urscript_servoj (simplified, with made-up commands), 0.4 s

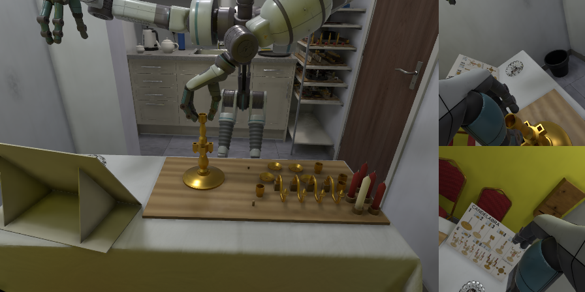R joints 34 98 13 113 90 -72 26, 605 -509 488, 0 0 -100, 100 0 0, 119, tips 21 -14 152, 30 130 154, 6 130 155. L joints 142 26 -125 110 122 -27 -23, 621 -83 259, 0 1 -100, -11 99 1, 30, tips 21 -33 153, 34 -84 155, 9 -83 155. Torso joints 453. Base. Camera 1419 96 565, -88 -14 -46, -16 99 1
right: servoj([0.5853, 1.7039, 0.2279, 1.9790, 1.5657, -1.2620, 0.4572])
right: rq_move(0)
right: set_thumb([0.021, -0.014, 0.152])
right: set_index([0.030, 0.130, 0.154])
right: set_middle([0.006, 0.130, 0.155])
left: servoj([2.4796, 0.4532, -2.1878, 1.9136, 2.1274, -0.4668, -0.4079])
left: rq_move(190)
left: set_thumb([0.021, -0.033, 0.153])
left: set_index([0.034, -0.084, 0.155])
left: set_middle([0.009, -0.083, 0.155])
set_torso([0.453])
set_base([0.000, 0.000, 0.0000])

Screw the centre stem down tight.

right: servoj([0.5886, 1.6997, 0.2266, 1.9792, 1.5631, -1.2652, 0.4559])
left: servoj([2.6006, 0.3865, -2.3304, 1.9656, 2.0822, -0.3031, -0.1815])
set_base([0.000, 0.000, 0.0002])
